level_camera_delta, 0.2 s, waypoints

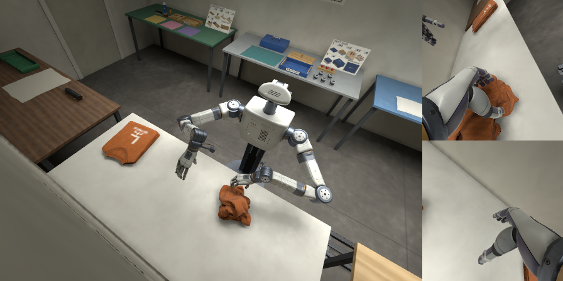R -58 945 547, 0 100 0, -54 0 -84, 96, tips 15 -12 123, 21 106 124, 4 106 125, -13 107 122, -28 104 102. L 260 1111 547, -7 99 -9, 96 4 -28, 72, tips 15 -4 124, 21 -90 126, 4 -90 125, -12 -91 121, -28 -92 108. Base. Camera 1183, 5 77 63, 100 -7 0

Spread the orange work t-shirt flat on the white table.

R500500500 L500511500498515501501t500500500i500500500m500500500r500500500l500500500
